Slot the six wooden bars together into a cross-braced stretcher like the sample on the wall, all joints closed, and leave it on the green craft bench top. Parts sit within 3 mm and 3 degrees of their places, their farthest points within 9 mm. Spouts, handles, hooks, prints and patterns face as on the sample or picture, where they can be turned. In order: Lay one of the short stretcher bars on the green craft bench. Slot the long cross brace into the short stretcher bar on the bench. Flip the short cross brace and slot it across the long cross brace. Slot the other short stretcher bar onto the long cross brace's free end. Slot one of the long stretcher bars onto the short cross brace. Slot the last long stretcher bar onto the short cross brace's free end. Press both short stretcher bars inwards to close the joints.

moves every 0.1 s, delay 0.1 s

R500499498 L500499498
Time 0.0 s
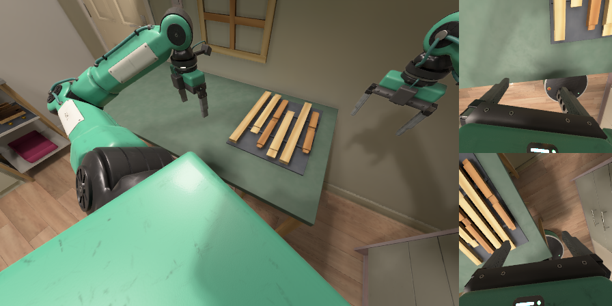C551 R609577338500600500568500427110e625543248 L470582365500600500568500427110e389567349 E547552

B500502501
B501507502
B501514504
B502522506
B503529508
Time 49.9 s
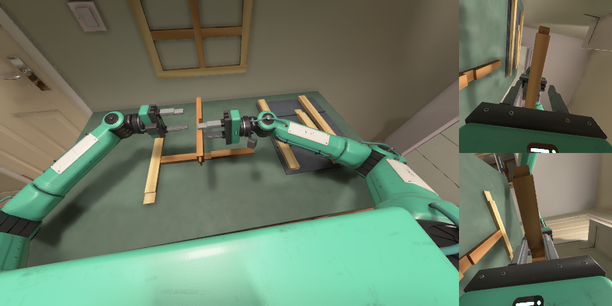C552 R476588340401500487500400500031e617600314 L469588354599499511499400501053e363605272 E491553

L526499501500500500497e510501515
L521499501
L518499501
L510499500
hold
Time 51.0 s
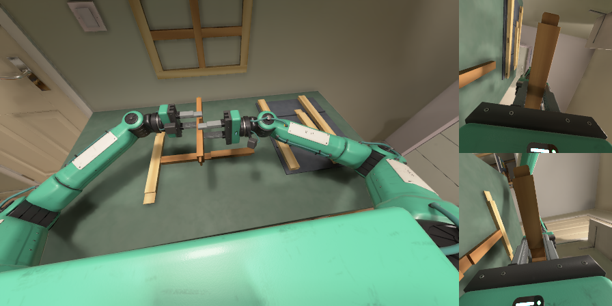C552 R476588340401500487500400500031e617600314 L480588355599499511499400501031e367606278 E491553

L500499499500500500490
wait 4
R500499499500500500517
hold
hold
hold
R508499500
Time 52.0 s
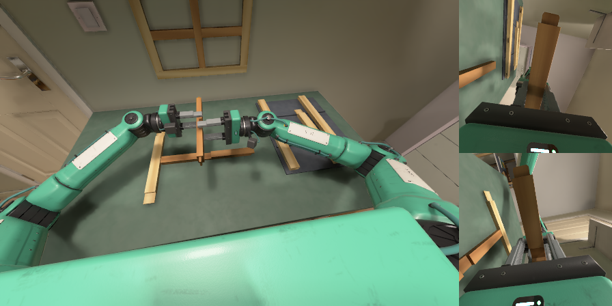C552 R476587340401500487500400501048e617600314 L480588355599499511499400501031e367606278 E491553

R522499502
R532502504502500497496
R536506505505500491500
R531509506506500486495 L501502499500500504500
R523511505507499484500 L500509499499500511500
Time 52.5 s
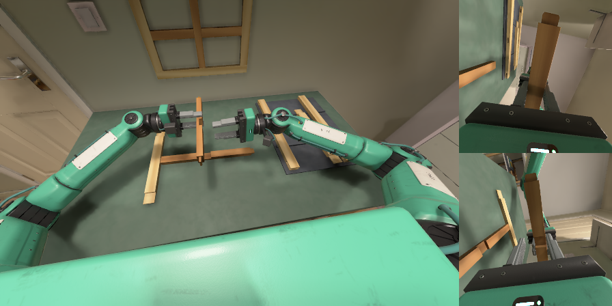C552 R491590343402513488488401495039e628592309 L480588355599501511501400501031e366605278 E491553

R518512505507499483495 L499514499498500517500
R516512505507499483500 L498515499497500519500
R516512504507498483495 L498515499497500519500
R517512504507498483500 L498516499498500520500e495467515
R517511505507498483495 L497515499498500520500e497468515
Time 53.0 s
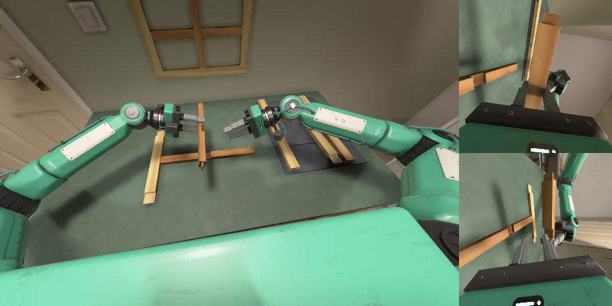C552 R500597345411544489458411482029e633577310 L480597355593535510535406504031e362589284 E491553

R517511504506497483500 L497515499497500519500e501472516
R517511504506497482495 L498515499497500519500
R518511505506497482500e498481507 L497515499497500519500
R518510505506497483495 L497514498497500520500
R518510504506497483500 L497514498498500520500
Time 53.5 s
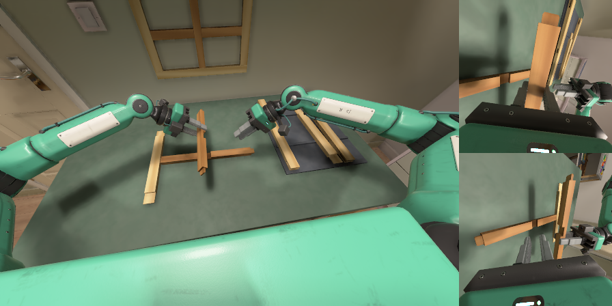C552 R510604348430571491434431471014e633567313 L478606355574566508566425508031e363575293 E491553

R518510504506496483496 L497514499498501519500
R517510504505496483500 L496514499497501519500
R517510505505496483500 L496514498497500519500
R518509505505496482500 L496513498497500519500
R518508504504496483490 L496513498497500519500e519480520
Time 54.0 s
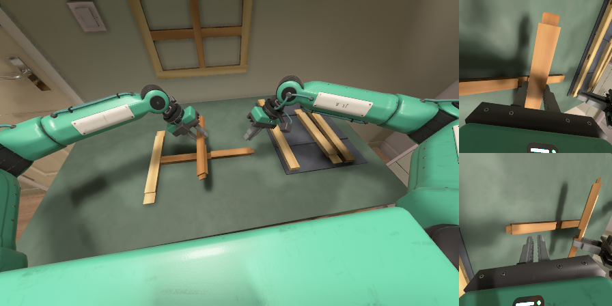C552 R520609351457590495418458460010e629562317 L476614355546589504588454510031e371566302 E491553

R517508504504496484500 L495512499498500520500e521481520
R513505503503497488500 L495512499498500520500e524487520
R506501501 L495512498497500519500e526487520
Re497499502 L496512498497500518500
L496509499498500517500
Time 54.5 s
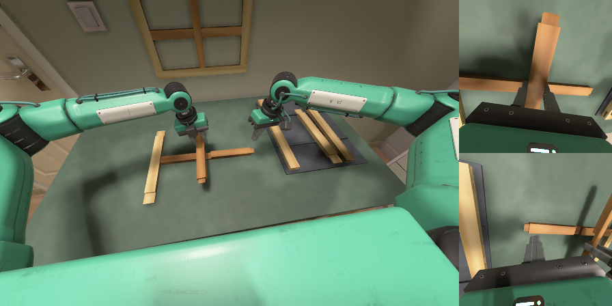C552 R525612353473596496414474455000e627559320 L474622355512599501599488511031e384557312 E491553

L497506499499500513500
hold
L499499499500500501500
hold
L499499498
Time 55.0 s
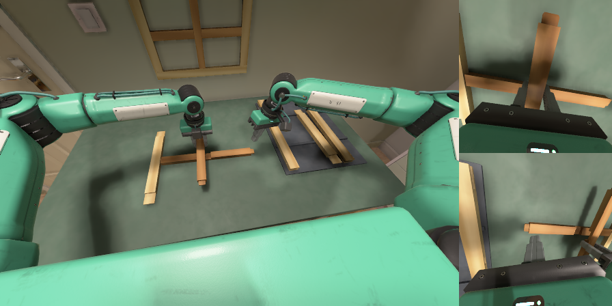C552 R525613353473596496415474455000e627559320 L473624355500600500599500512031e389555315 E491553

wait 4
R499499498
R498499498 L499499499
hold
hold
hold
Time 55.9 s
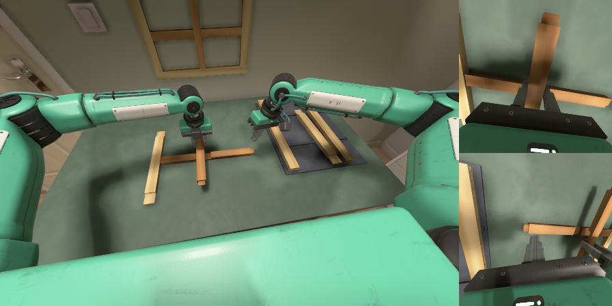C552 R525613352473596496415474455000e626559320 L473624355500600500599500512031e388556315 E491553

R487507498498504503500 L504502499501500494500
R473515498496510506500 L508506499502500488500
R464520498494513508500 L509508500503501485500
R461521497493514510500 L509507500504501484500
R462522497493514510500 L509506500504500484500
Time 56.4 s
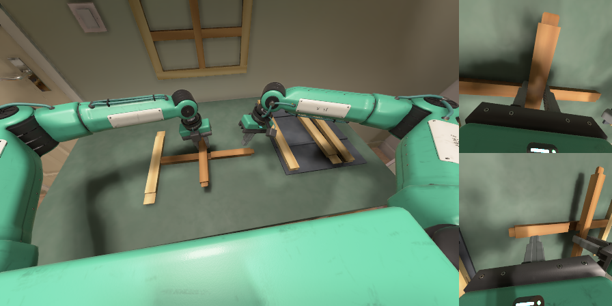C552 R511621352461592494412461473000e621566324 L477627355520598503597479510031e382563311 E491553

R467520497494512509500e483517509 L508507499503500486500
R478517498496508506500 L506507499502500491500
R490514499498504503500 L503508499
R497512500 L501506499500500499500
R500511499 L500506499
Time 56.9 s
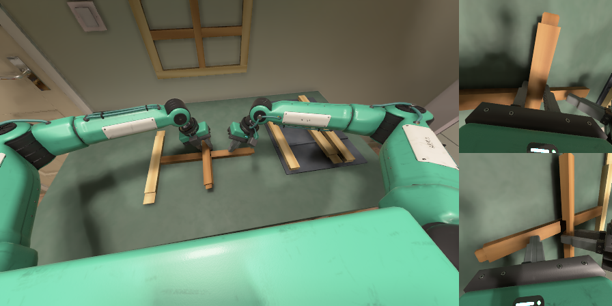C552 R501629352452587493414451487000e616572327 L479631355534594506593466510031e378569307 E491553

R500508499 L499505499
L499504499
L499502501
hold
L498503502
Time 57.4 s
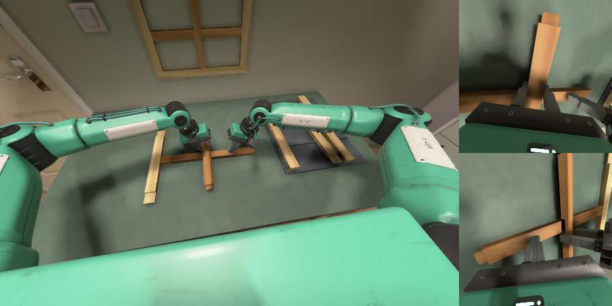C552 R501630353451587494414451487000e616573327 L479632356534594506593465510031e378570308 E491553

L498503503
L497503504
L497503504
L497503503
L497503503
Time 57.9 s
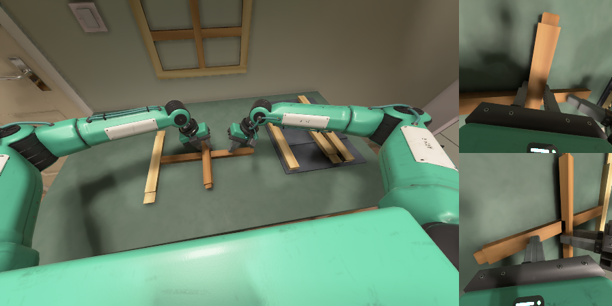C552 R501629353451587494414451487000e616573327 L479632357535594505593465510031e378570308 E491553

L496504502501500503500
L495504501500500506500
L494505500500500509500
L494505500500501510500
L494506500500501511500
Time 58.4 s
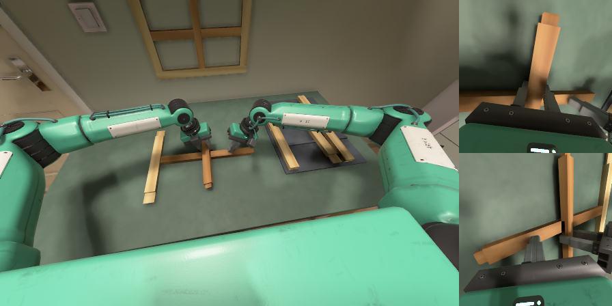C552 R501629353451587494414450487000e615573327 L478633357526597504596474510031e381568311 E491553

L495506500500500511500
L495506500499500510500
L495507500499500510500e513492509
L496507500499500510500
L496508500499500509500
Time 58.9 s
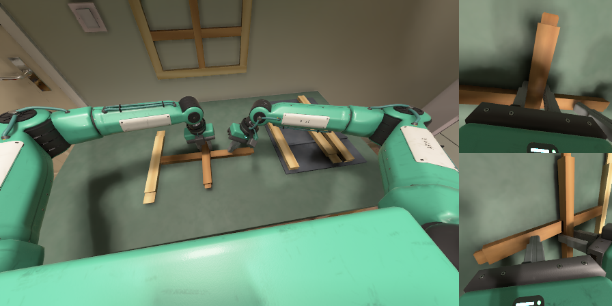C552 R501629353451587494414450487000e615573327 L477633357508600502599492511031e389563316 E491553

L498508500499501507500
L499508500500501506500
L500508500
hold
hold
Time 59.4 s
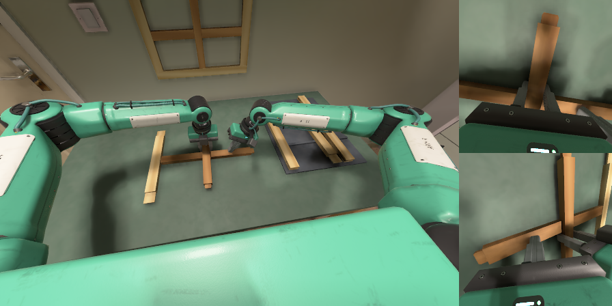C552 R501629353451587494414451487000e616573327 L477634357499600501599501510031e394562319 E491553

L499507500500500502500
L499507500500500504500
L500506500500500504500
L501506500500500504500
L502506500
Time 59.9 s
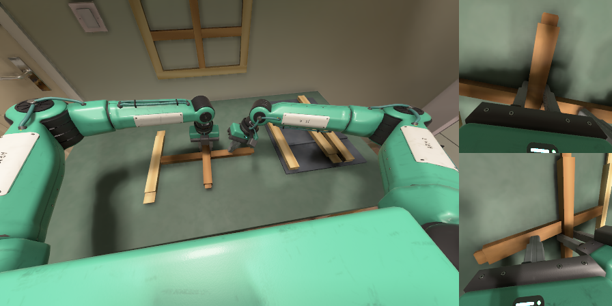C552 R501629353451587494414451487000e616573327 L477634357492600500599508510031e397561320 E491553

L503505500
L505505500
L506505501
hold
L505505500501499498500
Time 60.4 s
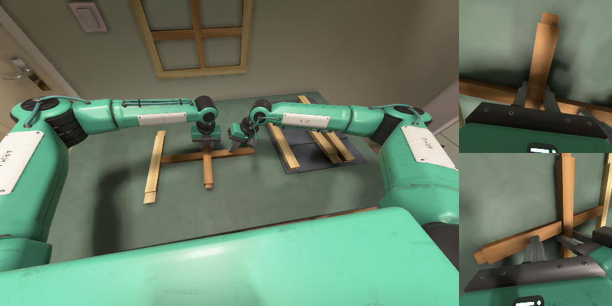C552 R501629353451587494414451487000e616573327 L478634357490600500599510510031e399561321 E491553

L505505500501499496500
L503505500501500494500
L502505500502500494500
L501505499502499496500
L500504499501499498500
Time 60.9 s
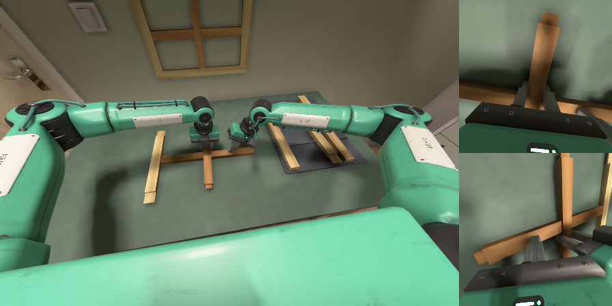C552 R501629353451587494414451487000e616573327 L478635357498600501599502510031e395563319 E491553

hold
hold
L500501499
L500499499500500500513
hold
hold
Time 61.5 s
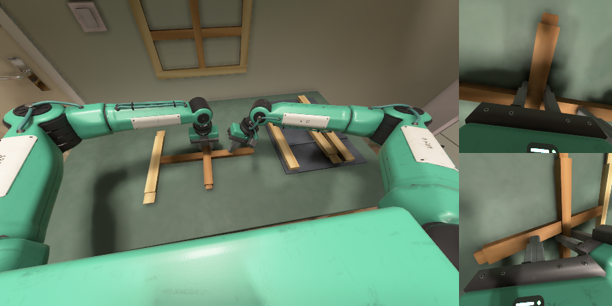C552 R501629352451587494414451487000e616573327 L478635356499600501599501510044e394563318 E491553

hold
R500507499 L499498500
R500501499 L499492500
R501494499500500499510 L500484499e499491500
R504486499500500498506 L500477497e499487500
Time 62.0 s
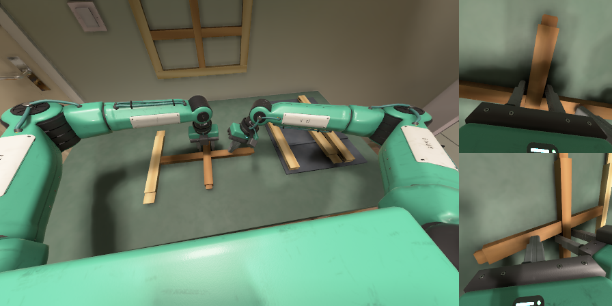C552 R501629352452587493414451488000e616572326 L478633356499600501599501510044e394562318 E491553

R510479500501499498511 L501475494501500500476e499486500
R522477505501499496500 L501483491
R534478511501500493508 L501494488500500500471
R542485519501500492500 L501502488498499499500
R545493524501499493504 L501508490498498498500
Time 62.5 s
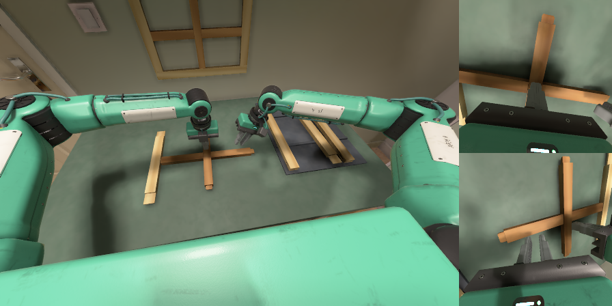C552 R515619357460591494410460486016e623565323 L478626352499600501599500511000e392558317 E491553

R546498526501499493500 L500511494499498499500
R545498526501499493504 L500512497
R545498526501500493500 L500511499
R545499526501500493505 L500510499
R545499526501500493500 L499510499
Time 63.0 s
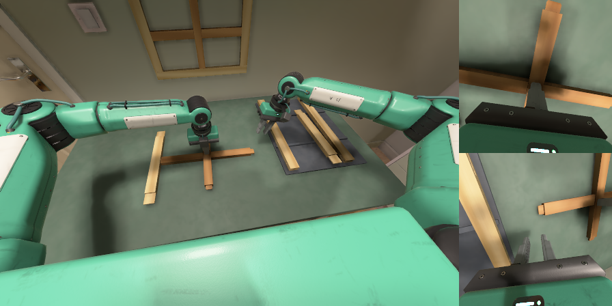C552 R540618371472596495405471485029e630562317 L479631350500600500599500513000e392561317 E491553

R545499527501499493504e504493497 L499512499
R545498527501499492500 L499515499e502506501
R546499528501500492504 L499518499
R545499528501500493500 L499519499
R545500528500500493505 L499519499499500500500
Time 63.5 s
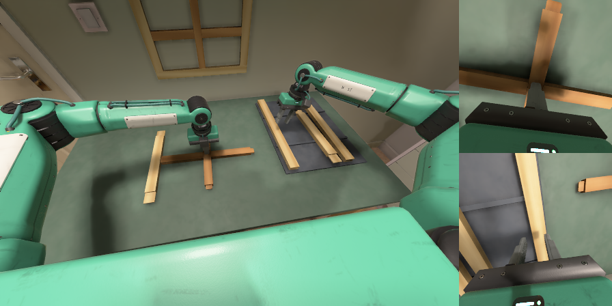C552 R565617387484599496403484484037e632559316 L479631351500600501599500513000e392560318 E491553

R545499528500499492500
R545499528501499492504
R544498527501500493500e495495505
R542498526501500493500e493494507
R532498521501500494500
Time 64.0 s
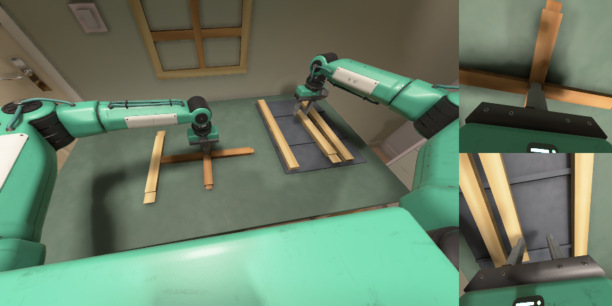C552 R590617401497600497402496483046e630557318 L478631351500600500599500513000e392560318 E491553

R521499514501499496500
R510500507
R503500502
hold
hold
hold
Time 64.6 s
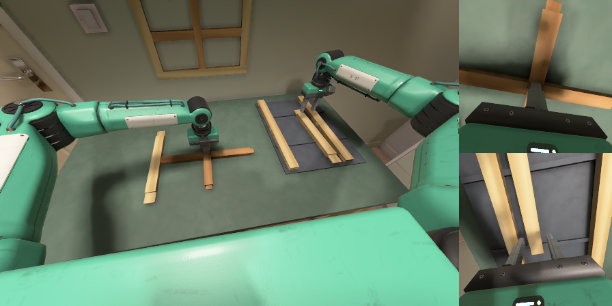C552 R596617404500600498402500482046e629557319 L478631351500600500599500513000e392560318 E491553

hold
hold
R499500502
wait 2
R499500501
hold
R500500498
R502502488
